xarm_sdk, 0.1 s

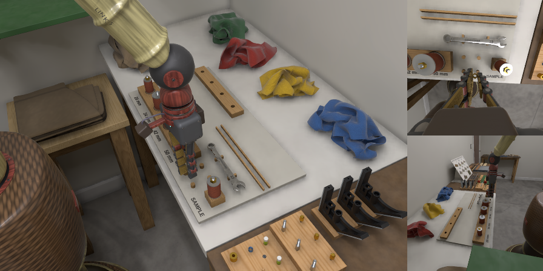R 478 -146 71, 1 0 -100, 9 -100 1, 11. Base. Camera 310 -681 705, 27 67 -69, 90 -43 -7
arm.set_servo_cartesian([478.2, -146.0, 71.1, 179.7, -0.6, 5.2])
arm.set_gripper_position(72)
base.move(0.0, 0.0, 0.0)

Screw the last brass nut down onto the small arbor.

arm.set_servo_cartesian([481.3, -113.6, 96.4, 179.7, -0.5, 24.1])
arm.set_gripper_position(53)
